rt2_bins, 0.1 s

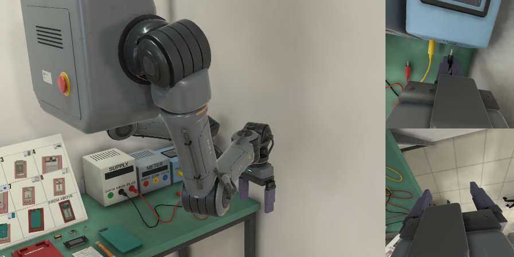R 463 -22 114, 0 0 -100, 0 -100 0, 94. L 558 398 52, 0 37 -93, 100 -1 0, 12. Base. Camera -435 -935 764, 57 76 -31, 80 -60 -4

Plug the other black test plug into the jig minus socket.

0 128 128 128 128 128 128 0 128 131 128 128 128 128 255 128 128 128
